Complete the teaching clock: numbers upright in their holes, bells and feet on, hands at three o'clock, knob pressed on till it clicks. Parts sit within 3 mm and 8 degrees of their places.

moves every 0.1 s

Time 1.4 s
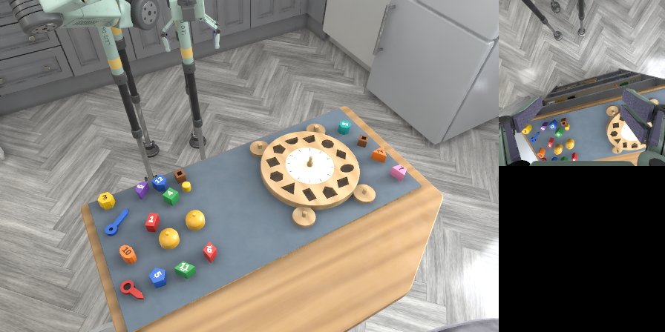C550 R458643479500600500598500521120e373605458

hold
B504501503
B514505512
B528511524
B540516534
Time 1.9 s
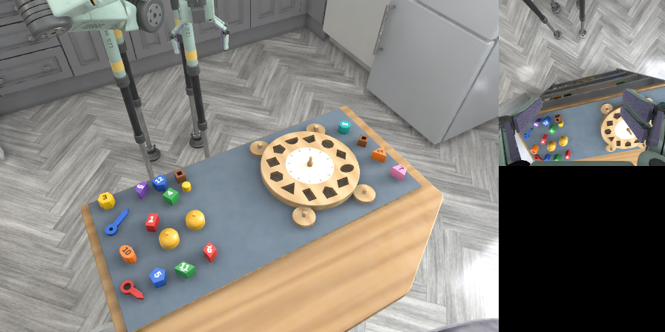C550 R467642476500600500597500525120e380605452

B550521542
B556523548
B558524550
B554522547
B549520542
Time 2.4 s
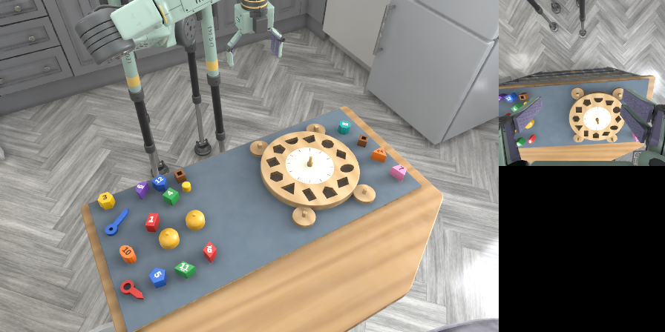C550 R504643464500600500591500541120e422605427

B539516533
B527511523
B514506513
hold
hold
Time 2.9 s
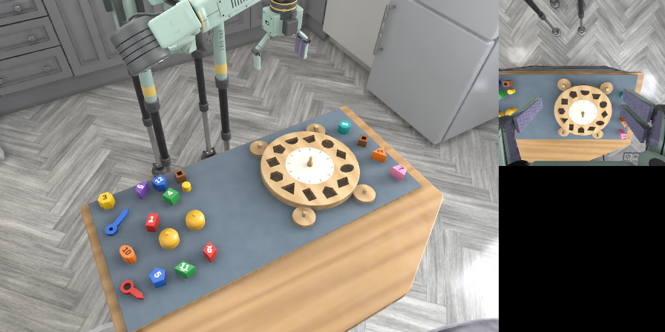C550 R517643462500600500588500547120e442605418

hold
hold
hold
hold
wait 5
R495502494500501500460
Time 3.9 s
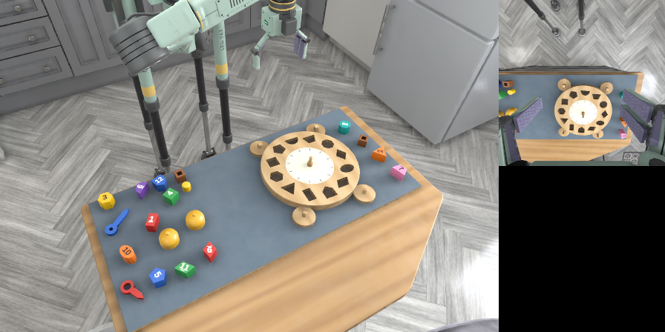C550 R517643462500600500588500547120e441605418

R488505487500502500460
R480510474500504500460
R473513462500506500460e453515507
R465516449500508500460e438510518
R457518439500508500460e431507528
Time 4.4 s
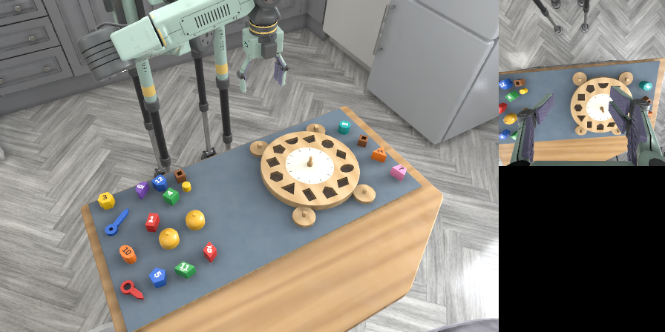C550 R503649443500600500593500537085e422611421

R449519435500508500460e432506536
R442519433499509500467e437506541
R434519436499509500500e443504546
R430519443499509501500e452511542
R425520449499509501500e458506545
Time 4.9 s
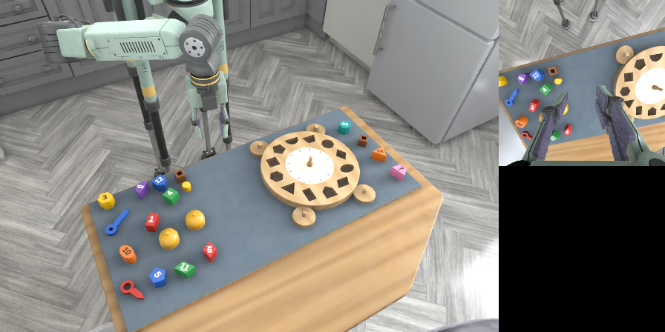C550 R470659411501600501597499522048e390616442

R426520458499508501500e465505543
R425520466499509501500e469510541
R429520476499509500500
R433521483499508501500
R438521489499508501500
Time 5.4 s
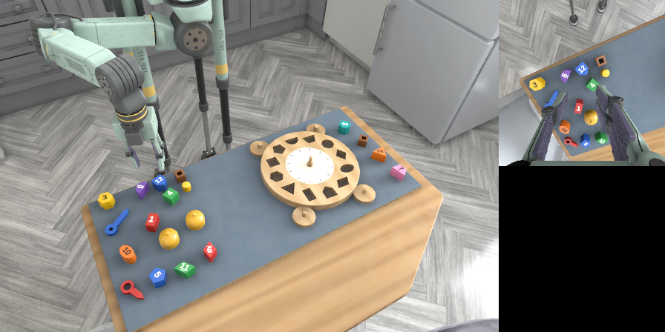C550 R433670397501600501600499507048e374624462

R444522492499509501500
R447524494499509501500
R453524494499508501500
R459524494500507501500
R467523493500506501500
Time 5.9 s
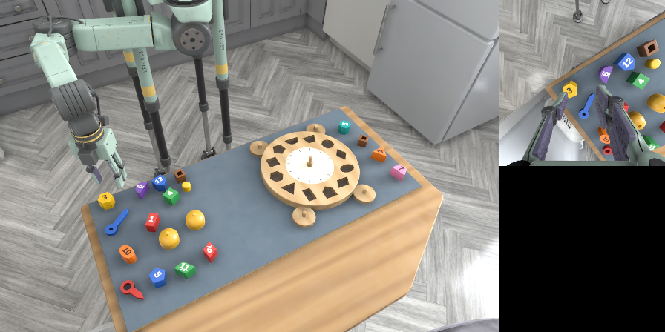C550 R408682394501600500600500493048e369632474

R475521493500505501500
R485518495500504501500
R494514497
R499508499
R500502500499500500500
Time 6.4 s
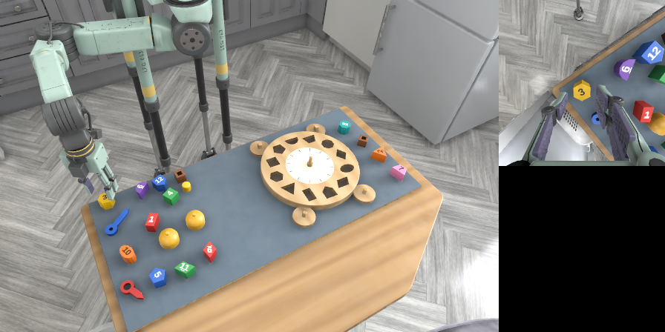C550 R402690392500600500599500488048e368636475

hold
R500500500
hold
hold
R500506500
R500512499
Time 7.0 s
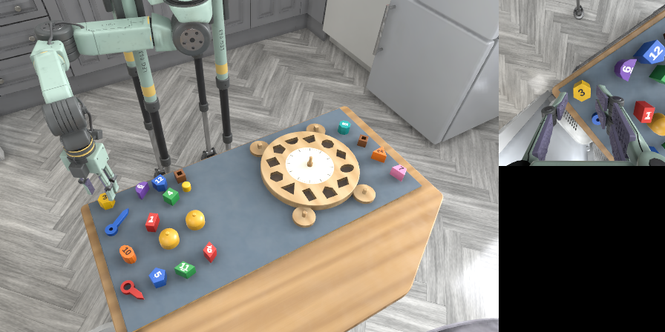C550 R402691392500600500599500488048e368636476

R500517500
R501517500
R500514500
R500509500
R500504500
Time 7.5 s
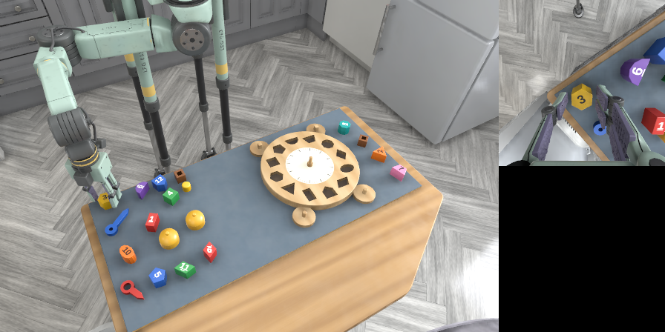C550 R402698392500600500599500488048e368640476

hold
R500500500
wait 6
R499500500500500500476
hold
hold
hold
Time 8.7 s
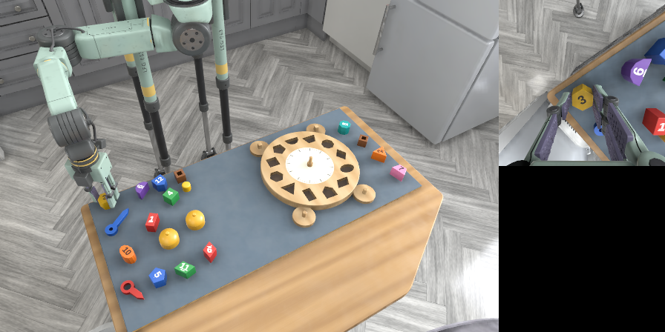C550 R402698392500600500599500488033e368640476

hold
hold
hold
hold
R500496500
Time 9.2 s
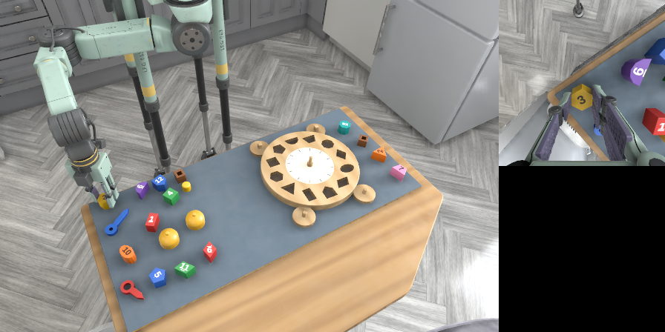C550 R402698392500600500599500488033e368640476

R500488500
R502476501500503500500
R505464501500508500500
R518463503501519500500
R538472506501533500500
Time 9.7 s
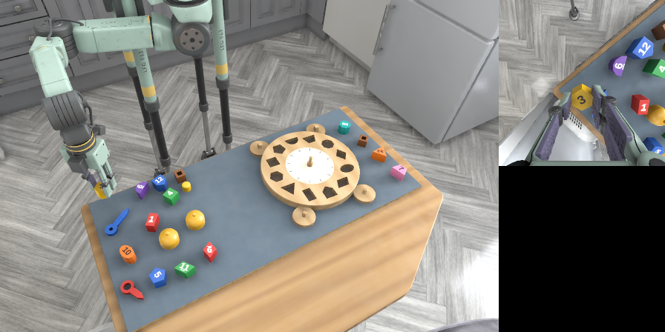C550 R405685393500600500597500475033e368633475

R553485509501543500500
R560493510500546500500
R560498510500546499500
R560500510500546499500
R560500511500546499500
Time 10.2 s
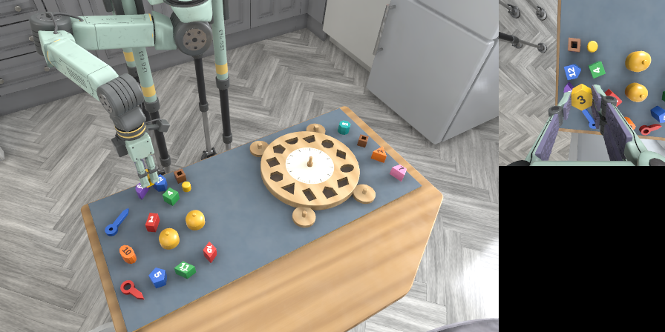C550 R435681398499600500549500413033e374624464

R560500511500546499500
R561500510500547499500
R560501510500546499500
R561500510500547499500
R560500510500547499500e536486464
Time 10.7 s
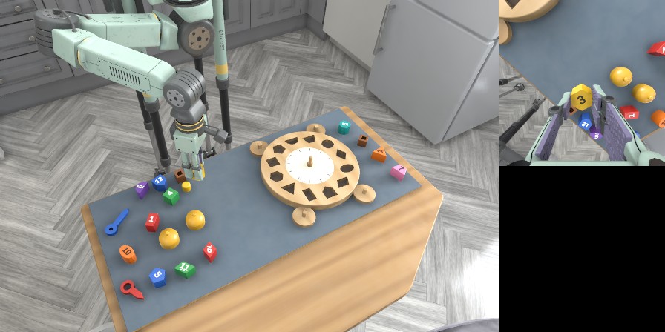C550 R467681403499600500468500405033e388613446

R560500510500547499500e538496462
R561500510500546499500e541503461
R560500510500546499500e544504463
R560501510500546499500e548498468
R556503510500543500500e547506470
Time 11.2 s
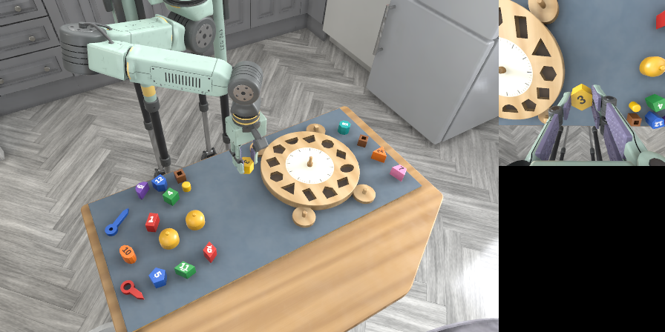C550 R498681408500600500408500460033e410612427

R550506509500539500500e543508475
R538512506500532499500
R524519504499524499500
R511520502499514499500
R504517501500507500500
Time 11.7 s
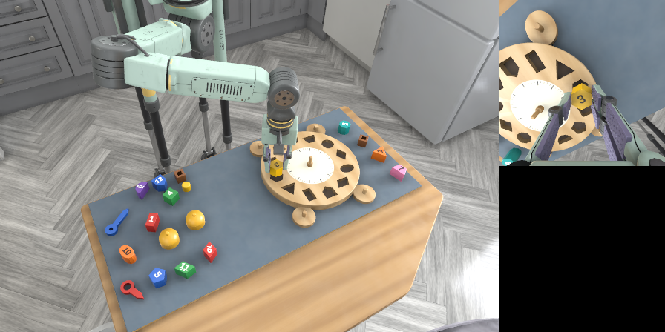C550 R515687411500600500400500508033e426615418

R501510500500502500500
R500505500
hold
hold
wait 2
R500500499
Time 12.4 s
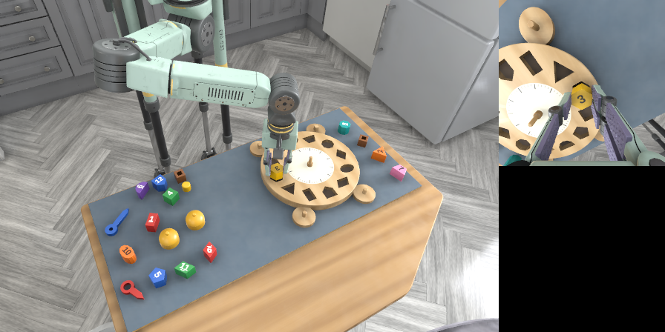C550 R516691411500600500401500512033e427616418

hold
R500501499
R500502499
R500503499
R500505500
